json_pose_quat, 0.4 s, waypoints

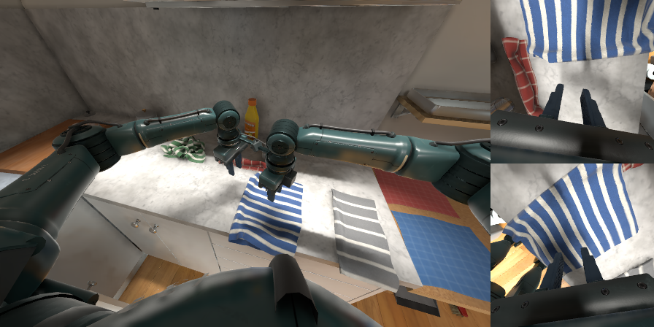R 432 -6 1033, 8 -3 -100, 89 -44 8, 30. L 513 139 1033, 10 -5 -99, -90 42 -11, 30. Base. Head 12 42. Camera 111 17 1432, 73 15 -67, 21 -98 0
{"right": {"position": [0.432, -0.006, 1.033], "rotation": [0.033, 0.848, 0.528, 0.026], "gripper": 0.030}, "left": {"position": [0.513, 0.139, 1.033], "rotation": [0.030, -0.536, 0.842, -0.049], "gripper": 0.030}, "base": [0.000, 0.000, 0.000], "head": [0.209, 0.733]}

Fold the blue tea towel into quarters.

{"right": {"position": [0.457, -0.026, 1.034], "rotation": [0.019, 0.792, 0.610, 0.023]}, "left": {"position": [0.493, 0.137, 1.033], "rotation": [0.024, -0.617, 0.786, -0.019]}, "head": [0.211, 0.733]}
